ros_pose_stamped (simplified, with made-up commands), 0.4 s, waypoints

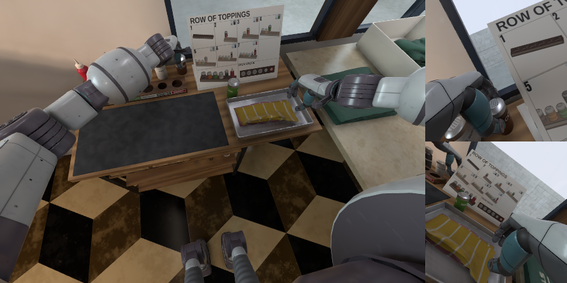R 555 -447 863, 14 -1 -99, 99 1 14, 42, tips 22 27 153, 33 89 154, 9 89 154. L 936 -12 839, 26 -20 -95, -97 -1 -26, 48, tips 21 -22 153, 34 -92 154, 9 -90 154. Base. Camera 177 -13 1420, 43 -10 -90, -21 -98 0
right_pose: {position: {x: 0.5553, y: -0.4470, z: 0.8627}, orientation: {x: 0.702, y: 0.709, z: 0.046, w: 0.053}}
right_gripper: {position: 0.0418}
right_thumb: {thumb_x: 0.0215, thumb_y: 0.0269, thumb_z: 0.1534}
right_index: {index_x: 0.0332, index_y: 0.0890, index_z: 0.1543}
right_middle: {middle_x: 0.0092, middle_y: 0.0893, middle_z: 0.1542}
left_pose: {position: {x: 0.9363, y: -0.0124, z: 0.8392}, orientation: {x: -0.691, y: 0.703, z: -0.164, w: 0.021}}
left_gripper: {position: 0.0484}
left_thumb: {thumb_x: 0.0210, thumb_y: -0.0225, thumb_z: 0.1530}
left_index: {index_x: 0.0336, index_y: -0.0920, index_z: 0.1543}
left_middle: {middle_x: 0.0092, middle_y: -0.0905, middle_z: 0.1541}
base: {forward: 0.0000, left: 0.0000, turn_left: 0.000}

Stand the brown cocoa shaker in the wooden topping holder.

right_pose: {position: {x: 0.5552, y: -0.4471, z: 0.8626}, orientation: {x: 0.702, y: 0.709, z: 0.046, w: 0.053}}
right_thumb: {thumb_x: 0.0217, thumb_y: 0.0268, thumb_z: 0.1534}
right_middle: {middle_x: 0.0092, middle_y: 0.0890, middle_z: 0.1540}
left_pose: {position: {x: 0.9288, y: -0.0099, z: 0.8634}, orientation: {x: -0.691, y: 0.704, z: -0.164, w: 0.021}}
left_gripper: {position: 0.0334}
left_thumb: {thumb_x: 0.0222, thumb_y: -0.0405, thumb_z: 0.1500}
left_index: {index_x: 0.0327, index_y: -0.0836, index_z: 0.1531}
left_middle: {middle_x: 0.0090, middle_y: -0.0820, middle_z: 0.1519}
